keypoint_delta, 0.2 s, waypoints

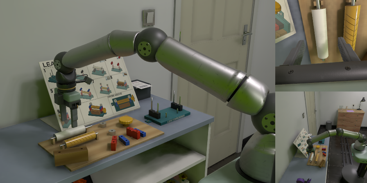R -253 495 1126, 0 100 0, 65 0 -76, 67. Base. Camera 576, 0 32 95, 100 0 0

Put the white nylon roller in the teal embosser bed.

R500504500499500499500501500 B500500500
